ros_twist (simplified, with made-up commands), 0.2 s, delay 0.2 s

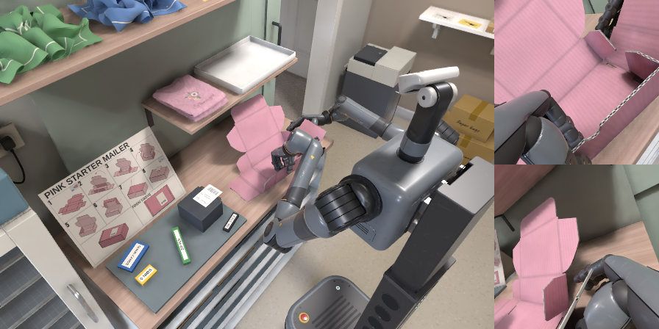R 599 -201 905, -24 88 -40, 96 27 0, 89, tips 17 -4 123, 29 101 125, 6 102 125, -18 102 121. L 490 -9 896, -17 1 -98, -98 5 17, 0, tips 16 -24 123, 23 -38 120, 6 -39 119, -13 -47 121. Base. Camera -211 750 1933, 55 -44 -71, -62 -78 0

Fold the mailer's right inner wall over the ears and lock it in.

right_twist: {linear: {x: 0.043, y: 0.086, z: -0.001}, angular: {x: -0.03, y: 0.02, z: 0.24}}
right_gripper: {position: 0.089}
right_thumb: {thumb_x: 0.000, thumb_y: 0.000, thumb_z: 0.000}
right_index: {index_x: 0.002, index_y: 0.005, index_z: 0.000}
right_middle: {middle_x: 0.000, middle_y: 0.000, middle_z: 0.000}
right_ring: {ring_x: 0.000, ring_y: 0.000, ring_z: 0.000}
left_twist: {linear: {x: 0.004, y: 0.003, z: -0.012}, angular: {x: 0.01, y: 0.11, z: 0.03}}
left_gripper: {position: 0.000}
left_thumb: {thumb_x: 0.000, thumb_y: 0.000, thumb_z: 0.000}
left_index: {index_x: 0.000, index_y: 0.000, index_z: 0.000}
left_middle: {middle_x: 0.000, middle_y: 0.000, middle_z: 0.000}
left_ring: {ring_x: 0.000, ring_y: 0.000, ring_z: 0.000}
cmd_vel: {linear: {x: 0.000, y: 0.000}, angular: {z: 0.00}}
